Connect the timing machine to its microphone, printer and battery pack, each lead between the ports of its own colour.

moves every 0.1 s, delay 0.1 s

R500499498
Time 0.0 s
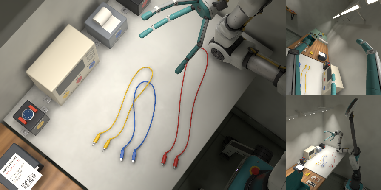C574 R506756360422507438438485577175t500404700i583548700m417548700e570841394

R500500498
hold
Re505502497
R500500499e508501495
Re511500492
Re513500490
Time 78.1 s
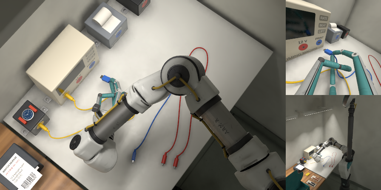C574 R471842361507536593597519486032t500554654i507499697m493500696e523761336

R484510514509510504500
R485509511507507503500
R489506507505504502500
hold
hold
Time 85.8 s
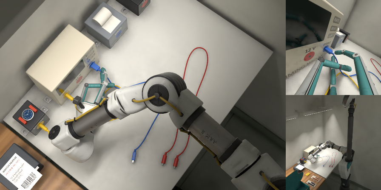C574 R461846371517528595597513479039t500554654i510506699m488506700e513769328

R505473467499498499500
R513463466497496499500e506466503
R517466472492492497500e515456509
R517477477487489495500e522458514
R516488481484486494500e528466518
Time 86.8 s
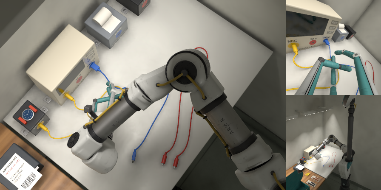C574 R468836353497552585600500503038t500554654i510506699m490506700e526748336

R512496484482483493500
R512496484482483494500
R512496485482483494500
R511496485481483494500
R510497485481483493500
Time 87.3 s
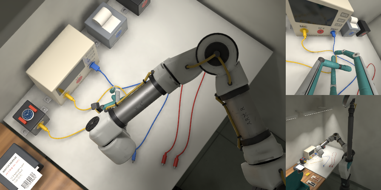C574 R472836346485572568596495526038t500554654i510506699m490506700e544744345

R510497485481483493500
R510497486482483493500
R510497486482483493500
R510497486482483493500
R510497486482484494500
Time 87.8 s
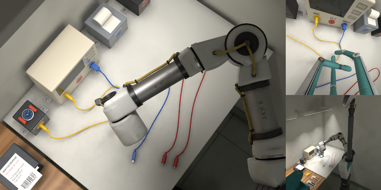C574 R476837340481588544587495549038t500554654i510506699m490506700e561744351

R510498486482484494500
R509498486481483494500
R509498486481483493500
R508498487481483493500
R508499487482483493500
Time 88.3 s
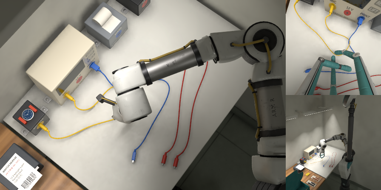C574 R480837333482597516574502568038t500554654i510506699m490506700e572749354

R508499486482483494500
R508499486482483494500
R509500486482483494500e504512503
R508501486481483494500
R508502485481483494500
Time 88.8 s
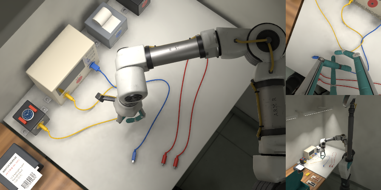C574 R484837326491599489557514581038t500554654i510506699m490506700e576754356

R509506483481483493500
R509510481482483494500
R510515480483484494500
R510517480484485494500
R510518481485487494500
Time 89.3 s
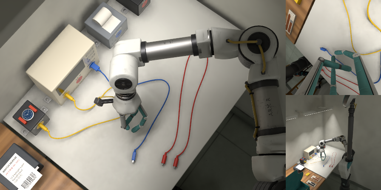C574 R488841318505593464540531586038t500554654i510506699m490506700e573760356

R509516482487488495500
R507514485489490496500
R506510488492492497500
R504507491495495498500
hold
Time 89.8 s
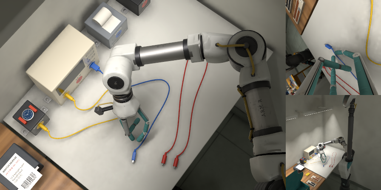C574 R492846312516586452530542586038t500554654i510506699m490506700e568767356

hold
hold
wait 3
R499502493
R498506487
R497510482
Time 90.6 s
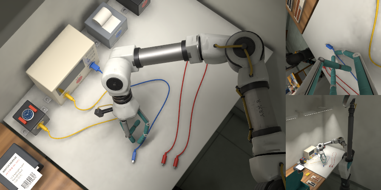C574 R492847310518585451529544585038t500554654i510506699m490506700e567768356

R497513481
R498514485e494504499
R499513489
R500509494
hold
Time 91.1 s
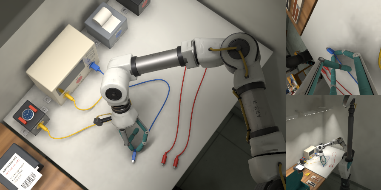C574 R491853305518585451529543585038t500554654i510506699m490506700e564769355

hold
hold
R500499499
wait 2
Ri496498500m505498500
hold
Ri496498500
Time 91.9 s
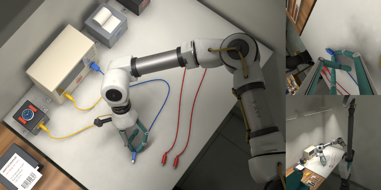C574 R491854305518585451529543585037t500554654i509505700m491505700e564770355

Ri493497499m504498498
Ri490497498m507497497
Ri488497497m509496496
Ri488498496m512496495
Ri488499496m515497495
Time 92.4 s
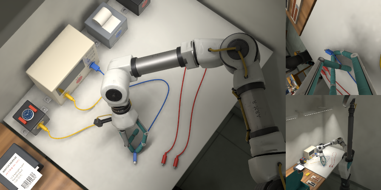C574 R491854305518585451529543585034t500554654i506502700m491503700e564770355

Ri487501495m518498494
hold
hold
hold
R500498499
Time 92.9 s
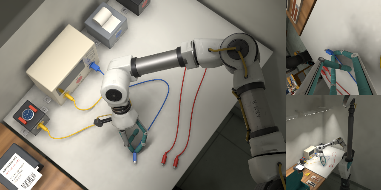C574 R491854305518585451529543585033t500554654i507503700m493504700e564770355

R500497499
R500495499
R500493499
R501491498
R501488498
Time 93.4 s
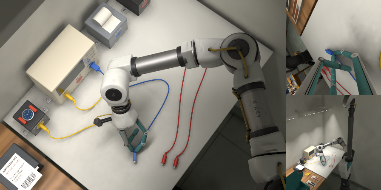C574 R491852305518585451529543585033t500554654i507503700m493504700e564769355

R501483498
R500479499
R500478499
R500480499
hold
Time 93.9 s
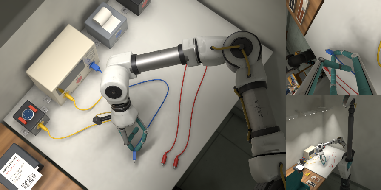C574 R491846305517585451529543585033t500554654i507503700m493504700e565767356

R501492498
hold
hold
hold
hold
Ri486494491m514492491
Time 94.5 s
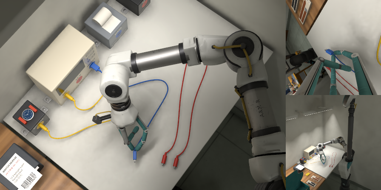C574 R491844305518585451529543585033t500554654i507503700m493504700e565766356

hold
Ri486496492m514494492
Ri487501496m513499495
Ri487502496
hold
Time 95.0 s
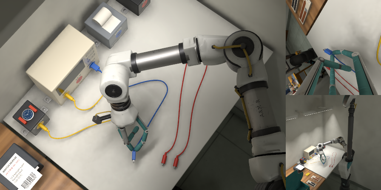C574 R491844305518585451529543585032t500554654i508499697m493500697e565766356

hold
hold
hold
R501494506503503501500
R502490513506506503500
R503487521510510505500
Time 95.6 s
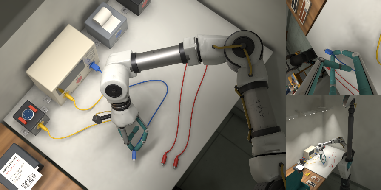C574 R491843305517586451530543585032t500554654i508500697m493501697e565766356

R504488525513513506500
R504491527515515506500
R504495528517517507500e532488501
R504497529518518508500e532487500
R504498528518518508500
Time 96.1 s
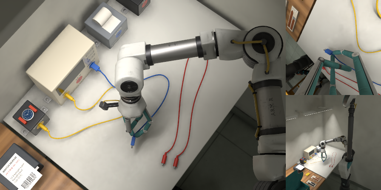C574 R491841317502594466543530585032t500554654i508500697m493501697e576761357

R504498528518518508500
R503499528518518508500
R503499528518518508500
R503500527518518508500
R503499527518518508500
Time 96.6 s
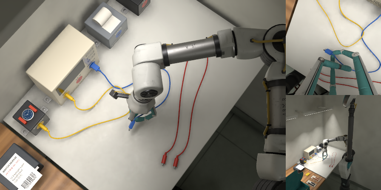C574 R492841330486599491560516578032t500554654i508500697m493501697e587758356

R503500527518518508500
R502500528518518508500
R502500528518518508500
R502500528518518508500
R502500527519518508500
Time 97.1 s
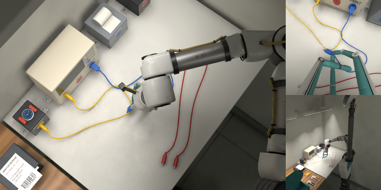C574 R492841343476595519577506564032t500554654i508500697m493501697e592756356

R502501527519518508500e494497500
R501501527519518508500e488495500
R500501528518518508500e486497501
R500501528518518508500
R500501528518519508500
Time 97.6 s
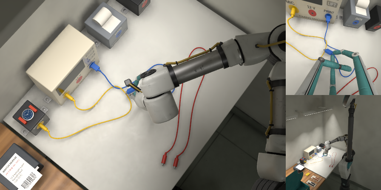C574 R492842357475584548590502544032t500554654i508500697m493501697e589755356

R500502527518519508500
R500503528518518508500
R499503528518518508500
R500502529519518508500
R500502529519518508500
